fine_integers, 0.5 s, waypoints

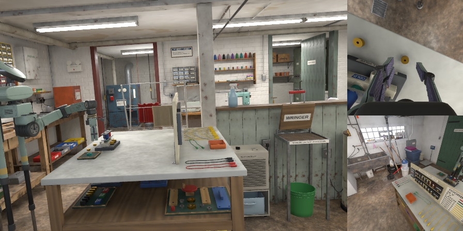R 644 100 923, 0 0 -100, -30 95 0, 55. Base. Camera 1144 -1888 1316, 5 99 -13, 100 -6 -6
64350,9991,92331,4845,-31039,-66,5526,0,0,0

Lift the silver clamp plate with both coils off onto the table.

65323,9289,98819,1047,-31408,-56,5527,-1,-1,0
